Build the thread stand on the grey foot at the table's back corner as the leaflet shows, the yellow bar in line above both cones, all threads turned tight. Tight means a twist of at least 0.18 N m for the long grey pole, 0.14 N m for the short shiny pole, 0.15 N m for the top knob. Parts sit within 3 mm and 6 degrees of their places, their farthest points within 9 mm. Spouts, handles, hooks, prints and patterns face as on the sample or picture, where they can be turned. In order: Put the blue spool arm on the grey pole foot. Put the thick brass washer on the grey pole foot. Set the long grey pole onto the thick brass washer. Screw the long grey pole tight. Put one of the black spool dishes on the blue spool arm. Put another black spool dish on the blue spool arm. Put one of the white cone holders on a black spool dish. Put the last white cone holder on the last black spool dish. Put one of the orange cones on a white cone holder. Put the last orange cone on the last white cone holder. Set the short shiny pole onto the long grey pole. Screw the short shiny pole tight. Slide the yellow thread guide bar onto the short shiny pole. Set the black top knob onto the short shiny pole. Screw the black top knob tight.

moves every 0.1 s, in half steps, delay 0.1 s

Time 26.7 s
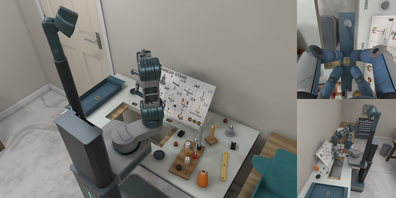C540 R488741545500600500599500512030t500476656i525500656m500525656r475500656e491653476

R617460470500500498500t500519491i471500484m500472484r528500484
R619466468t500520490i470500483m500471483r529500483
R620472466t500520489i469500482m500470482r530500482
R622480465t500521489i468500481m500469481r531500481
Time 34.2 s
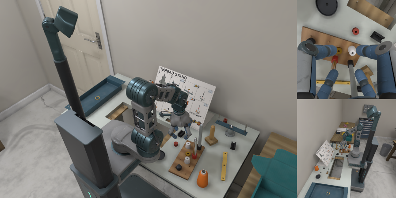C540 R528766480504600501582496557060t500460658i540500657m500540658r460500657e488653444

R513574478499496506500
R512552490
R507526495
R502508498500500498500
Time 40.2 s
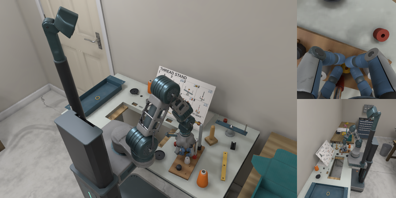C540 R533794475501600500582499558027t500479654i515500652m500524656r475500656e507663456

Rt500519490i475500484m500466479r535500479
Rt500526485i465500475m500457470r543500470
Rt500517490i476500482
Rt500508495i489500492m500463476r537500476
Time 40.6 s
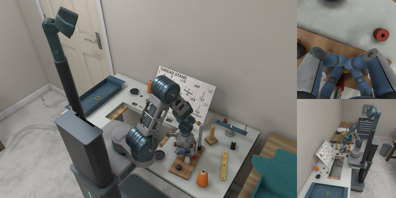C540 R533794475501600500582499558017t500488649i503500645m500524656r475500656e507663456

Rt500502499i497500498m500470483r530500483
Rt500496502i505500503m500478489r522500490
Rt500491505i512500507m500487495r513500495
Rt500487506i519500509m500497499r503500499
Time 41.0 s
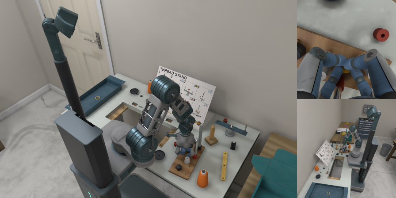C540 R533794475501600500582499558020t500485651i506500647m500524656r475500656e507663456

Rt500494503i509500505m500490496r510500496
Rt500511494i486500491m500473485r527500485
Rt500525485i467500476m500459472r541500472
Rt500522486i470500477m500457469r543500469
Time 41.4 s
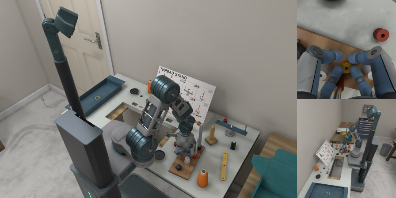C540 R533794475501600500582499558021t500484652i509500649m500524657r475500656e507663456

Rt500510493i485500488m500460472r540500472
R498500500t500504498i494500497m500467480r533500480
R498486502t500499501i502500501m500474486r526500486
R495470503500500500500t500494504i509500505m500483492r517500492
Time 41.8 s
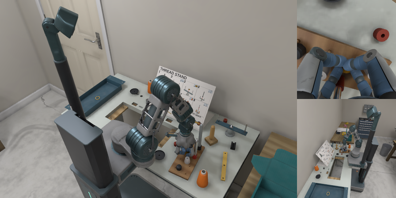C540 R532793475500600500581499558018t500487650i504500646m500524657r475500656e506663456

R487454512501500496500t500489506i516500508m500492497r508500497e450478475
R479444524502500490500t500487505i519500508m500498499r502500499e427478468
R474428537503500484500t500502499i498500499m500481491r519500491e416474464
R474416548506500481500t500518489i476500484m500466478r535500478e418470460
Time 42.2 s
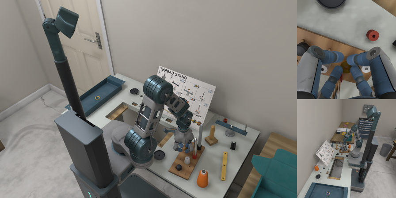C540 R530783479506600501581495558030t500475656i519500653m500524657r475500657e492658449

R486414554507500479500t500526484i465500475m500457469r543500469e431476459
R498414557508500479500t500517489i476500482m500458469
R518418559510500482500t500507496i490500493m500463476r537500476
R541424560512498482500t500502500i498500499m500471483r530500483
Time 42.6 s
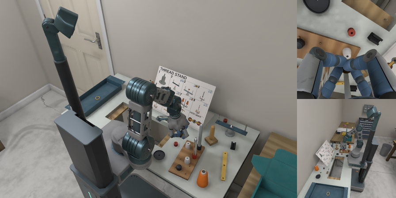C540 R528764490521598507579479557017t500488649i502500644m500524657r475500657e481654441

R565436559509498486500t500496502i506500503m500479489r522500489
R584448557508500491500t500491505i513500507m500487495r513500495
R601464552504500499500t500487506i519500509m500497499r504500499
R611480544501498504500t500494503i510500505m500490496r510500496
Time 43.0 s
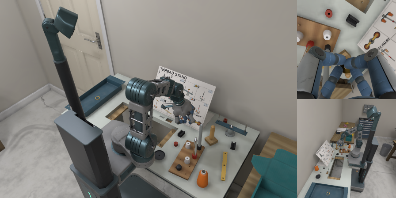C540 R543751503528595513577469556024t500481653i511500649m500524657r475500657e487654446

R617492535500498510500t500511494i487500492m500473485r527500485
R617502529497500514500t500525485i467500477m500459471r541500471
R612510522497500516500t500522486i469500477m500458469r543500469
R608518521496498520500t500510494i485500489m500460472r541500472
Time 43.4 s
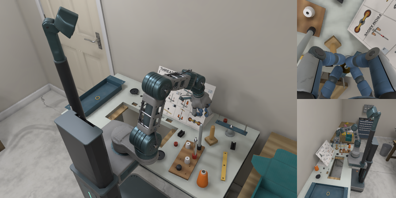C540 R567750510519597512579477557016t500488649i504500645m500524657r475500657e507660460

R605526516493498521500t500504498i494500496m500467479r534500479
R604532512493500523500t500498501i501500501m500475486r526500486
R598540511493500523500t500493504i509500505m500483492r518500492
R591548507495500523500t500489506i516500508m500492497r509500497
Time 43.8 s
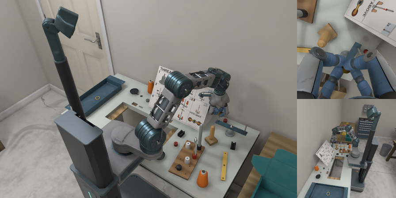C540 R588756513502600507581494558019t500486650i505500646m500524657r475500657e532673472

R575560504496500520500t500488506i519500509m500498499r503500499
R557566500497500514500t500502499i498500499m500482491r519500491
R531560498498500508500t500518489i476500484m500466478r535500478e544560515
R513546499t500526484i465500474m500458469r543500468
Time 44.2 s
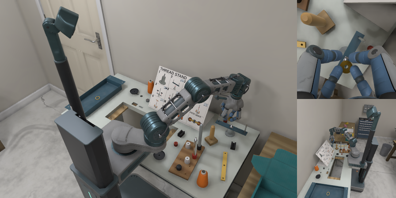C540 R602769514487599504580508559025t500479654i516500652m500524657r475500657e548689480

R504526499t500517489i476500481
Rt500507496i490500493m500464476r538500475
Rt500501500i498500499m500471483r530500482
Rt500496503i505500504m500479489r522500489
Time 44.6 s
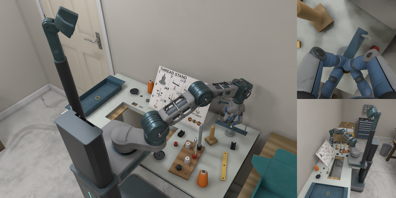C540 R602774514487599504580508559017t500488649i503500645m500524657r475500657e549691480

Rt500491505i513500507m500488495r513500494
Rt500487506i519500509m500497499r504500498
Rt500494503i510500505m500491496r511500495
Rt500511494i487500492m500473485r528500484
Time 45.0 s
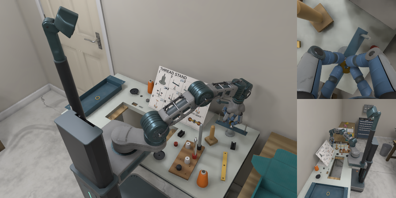C540 R602774514487599504580508559028t500477655i517500653m500524657r475500657e549691480

Rt500525485i467500476m500459471r541500471
Rt500522486i469500477m500458469r543500469
Rt500511493i484500488m500460471r541500471
Rt500504498i494500496m500467479r535500479
